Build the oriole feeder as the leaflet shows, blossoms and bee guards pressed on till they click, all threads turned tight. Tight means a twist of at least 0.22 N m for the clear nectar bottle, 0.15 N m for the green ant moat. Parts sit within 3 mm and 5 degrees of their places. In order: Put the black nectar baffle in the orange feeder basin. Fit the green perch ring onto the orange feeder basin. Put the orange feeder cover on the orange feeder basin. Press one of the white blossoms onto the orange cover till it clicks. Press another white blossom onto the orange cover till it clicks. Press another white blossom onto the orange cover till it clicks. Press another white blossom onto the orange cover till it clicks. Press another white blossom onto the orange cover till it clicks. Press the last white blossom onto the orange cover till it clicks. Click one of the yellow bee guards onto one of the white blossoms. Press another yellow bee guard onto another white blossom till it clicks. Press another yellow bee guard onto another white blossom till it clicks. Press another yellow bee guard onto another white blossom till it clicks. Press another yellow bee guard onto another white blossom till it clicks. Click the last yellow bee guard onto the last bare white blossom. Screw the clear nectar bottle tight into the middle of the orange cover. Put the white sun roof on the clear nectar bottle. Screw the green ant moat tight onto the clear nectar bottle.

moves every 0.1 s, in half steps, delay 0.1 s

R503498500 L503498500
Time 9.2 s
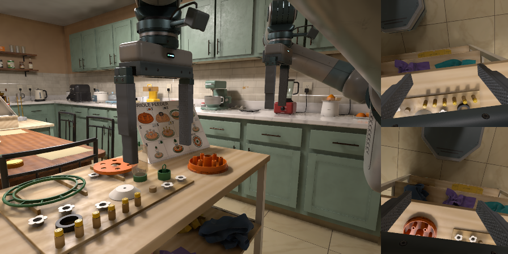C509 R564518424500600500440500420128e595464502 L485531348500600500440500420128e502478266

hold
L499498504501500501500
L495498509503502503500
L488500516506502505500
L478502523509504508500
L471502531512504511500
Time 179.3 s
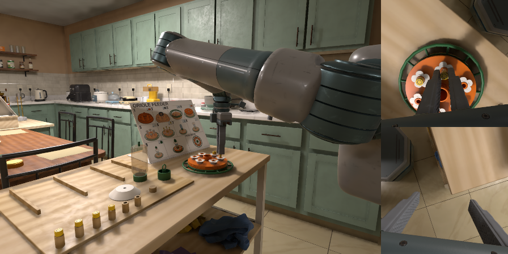C509 R606543521479597490455500589097e698491497 L532572482500600500514500401015e487480413

L500512497500500500513
hold
hold
hold
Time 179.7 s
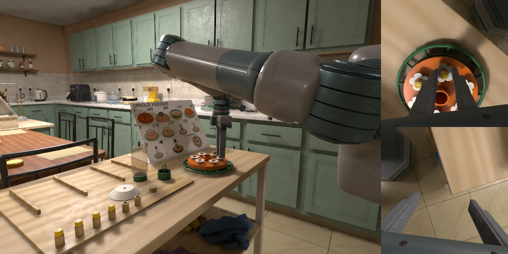C509 R606543521479597490455500589097e698491497 L532574482500600500513500401028e487482414

L500496497
L500482497
L500468494
L501470482
L503484467
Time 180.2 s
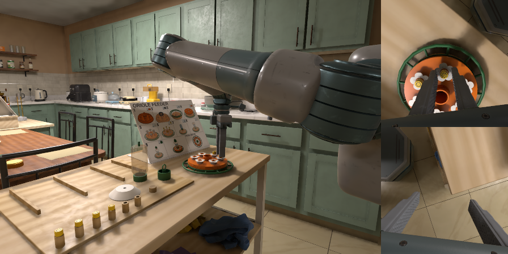C509 R606543521479597490455500589097e698491497 L532573482500600500514500401028e487481413

L503502467
L502514480
L501520490
L501520496
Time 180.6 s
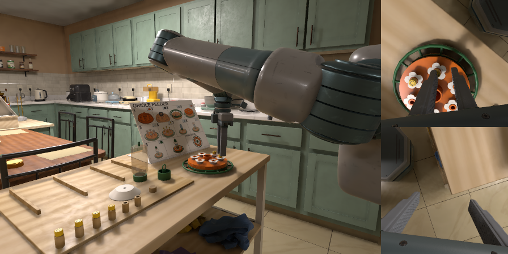C509 R606543521479597490455500589097e698491497 L532572478500600500513500401028e485479411

L500520497
L500524497
L498526496
L498522496
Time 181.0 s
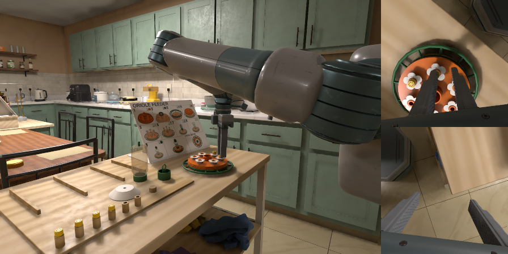C509 R606542520479597490455500589097e698491497 L532573478499600501514501401027e485480411

L500504497e504500504
L500488497
L500484497
L500484497
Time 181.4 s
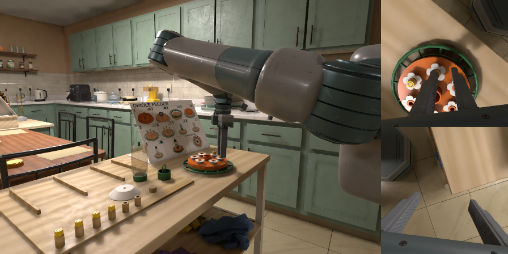C509 R606543521479597490455500589097e698491497 L532573478500600501514501401028e485479411

hold
hold
hold
hold
